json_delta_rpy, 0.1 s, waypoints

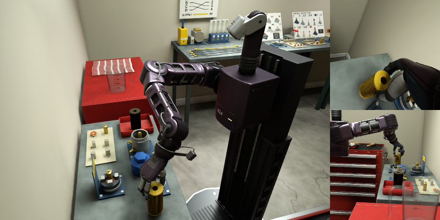R 504 143 113, 0 0 -100, 97 26 0, 42, tips 13 11 105, 20 67 105, 5 65 105, -8 33 53, -17 33 48. Base. Camera 689 590 703, -38 -76 -53, -90 45 0

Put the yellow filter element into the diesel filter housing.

{"arm": {"position": {"x": 0.3, "y": 0.0, "z": 48.5}, "rotation": {"roll": -0.1, "pitch": 0.0, "yaw": -0.5}, "grip": 0.34, "thumb": {"thumb_x": 0.0, "thumb_y": 9.0, "thumb_z": -1.0}, "index": {"index_x": -1.0, "index_y": -5.0, "index_z": -1.0}, "middle": {"middle_x": 0.0, "middle_y": -4.0, "middle_z": -1.0}, "ring": {"ring_x": 0.0, "ring_y": 0.0, "ring_z": -2.0}, "little": {"little_x": 0.4, "little_y": 0.8, "little_z": -1.1}}, "base": {"forward": -0.2, "left": 0.4, "turn_left": 0.0}}
